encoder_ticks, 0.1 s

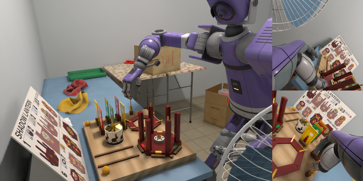R joints 135 74 -117 129 -122 50 -131, 469 -225 146, 5 0 -100, 95 32 5, 23, tips 15 28 124, 23 65 125, 6 66 125, -10 40 66. L joints -21 13 26 134 100 -28 18, 340 229 113, 56 -82 -7, -81 -57 11, 70, tips 15 -4 124, 21 -89 126, 4 -89 125, -12 -90 122. Torso joints 423. Base. Camera 777 644 486, -33 -89 -32, -93 37 -5
3588,2889,716,3518,664,2618,555,23,15,28,124,23,65,125,6,66,125,-10,40,66,1804,2195,2340,3576,3183,1729,2257,70,15,-4,124,21,-89,126,4,-89,125,-12,-90,122,423,0,0,2048

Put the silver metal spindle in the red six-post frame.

3551,2938,689,3475,667,2532,466,22,15,28,124,24,65,125,6,66,125,-10,40,67,1804,2195,2339,3575,3183,1730,2257,70,15,-5,124,21,-89,126,4,-89,125,-12,-90,122,423,0,0,2048
